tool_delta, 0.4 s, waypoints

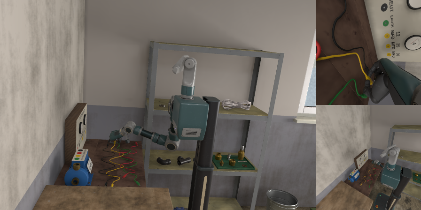R -261 821 1976, -8 80 60, -99 2 -16, 2, tips 17 34 106, 18 57 109, 6 45 62, -10 43 56, -22 42 51. Base. Camera 851, 2 24 97, 100 -8 0

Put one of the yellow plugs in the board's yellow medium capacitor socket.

R474552476491479449498t501508495i502491495m500500500r500499500l500500500 B500500500
